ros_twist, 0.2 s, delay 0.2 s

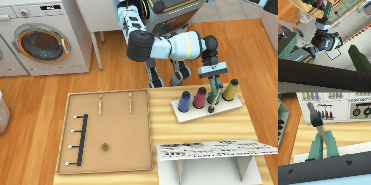R 591 -87 176, 80 -18 -58, -21 -98 1, 9. L 616 184 317, -27 -89 -38, 50 -46 73, 110. Base. Camera 954 -587 1008, -52 20 -83, 44 89 -6

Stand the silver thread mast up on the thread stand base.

right_twist: {linear: {x: 0.003, y: -0.003, z: -0.002}, angular: {x: 0.00, y: 0.00, z: 0.00}}
right_gripper: {position: 0.000}
left_twist: {linear: {x: 0.000, y: 0.000, z: 0.000}, angular: {x: 0.00, y: 0.00, z: 0.00}}
left_gripper: {position: 0.110}
cmd_vel: {linear: {x: 0.000, y: 0.000}, angular: {z: 0.00}}
